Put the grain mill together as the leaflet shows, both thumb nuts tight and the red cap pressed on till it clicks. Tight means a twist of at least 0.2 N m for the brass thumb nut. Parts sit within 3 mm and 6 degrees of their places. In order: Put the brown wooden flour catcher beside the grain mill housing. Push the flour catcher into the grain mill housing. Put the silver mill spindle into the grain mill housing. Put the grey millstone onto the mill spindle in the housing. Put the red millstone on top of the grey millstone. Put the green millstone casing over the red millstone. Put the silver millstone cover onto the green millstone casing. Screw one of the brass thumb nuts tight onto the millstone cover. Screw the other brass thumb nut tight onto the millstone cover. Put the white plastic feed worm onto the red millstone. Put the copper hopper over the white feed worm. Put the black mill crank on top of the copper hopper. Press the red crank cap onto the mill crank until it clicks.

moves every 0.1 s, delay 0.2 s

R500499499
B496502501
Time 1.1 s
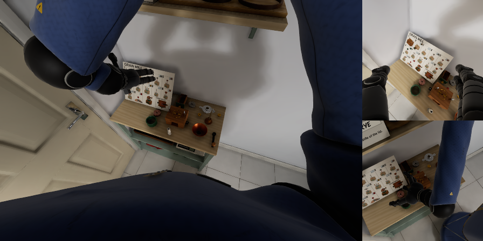C559 R442593362488565575597490524152t500408677i515590678m485590678e520467339

B487508504
B476515507
B464521510
B455527512
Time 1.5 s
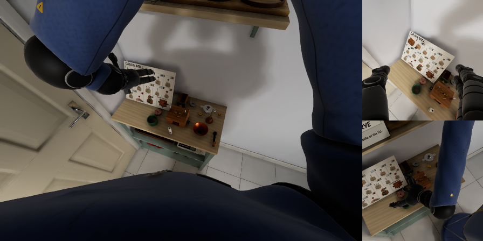C559 R442593361488565575597490524152t500408677i515590678m485590678e520466338

B449530514
B446532515
B447531515
B452529514
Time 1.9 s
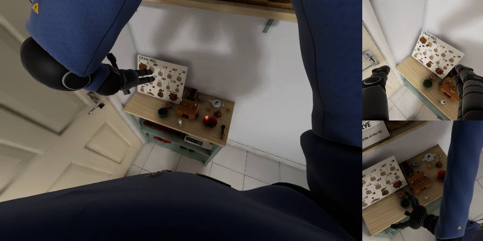C559 R442593361488565575596490524152t500408677i515590678m485590678e522466341

B459524512
B469518508
B482511505
R503499500
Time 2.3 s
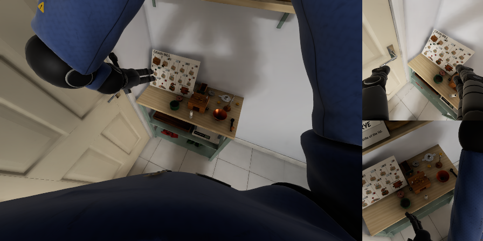C559 R442593363488565575597490524152t500408677i515590678m485590678e523467341

hold
hold
hold
hold
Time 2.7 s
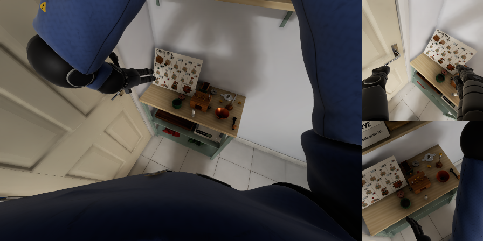C559 R442594363488565575597490524152t500408677i515590678m485590678e521467339

hold
hold
hold
hold
